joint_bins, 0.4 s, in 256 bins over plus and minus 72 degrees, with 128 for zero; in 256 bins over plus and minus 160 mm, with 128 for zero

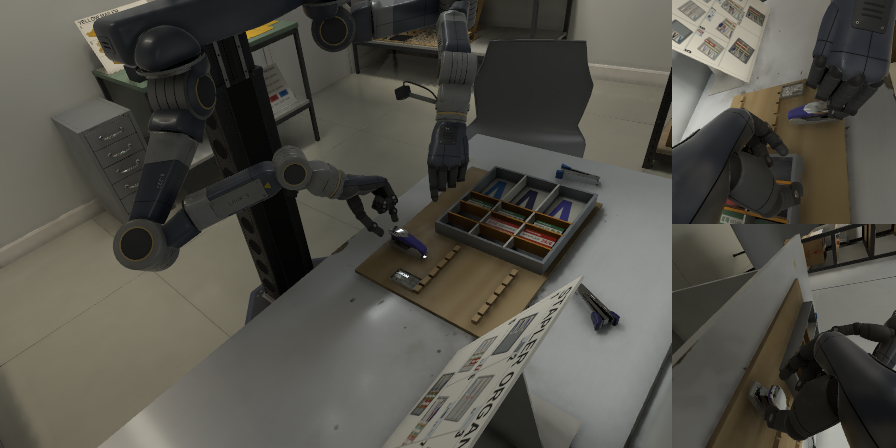R joints 62 49 -105 121 41 -49 -41, 409 -34 810, 58 5 -81, -3 100 4, 20, tips 15 22 124, 15 71 125, 6 43 73, -10 40 65, -22 39 59. L joints 46 87 -99 99 96 -48 -10, 457 77 848, -10 -2 -99, -49 87 3, 20, tips 15 -22 124, 15 -71 125, 6 -43 74, -10 -40 66, -22 -39 59. Torso joints 491. Base. Camera 914 -574 1397, -62 50 -61, 71 69 -16

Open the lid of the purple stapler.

145 123 109 134 107 140 126 54 127 128 128 128 129 128 129 128 127 128 128 129 128 128 128 95 116 135 95 151 110 84 54 128 128 128 128 128 128 128 128 128 128 128 128 128 128 128 128 128 128 128
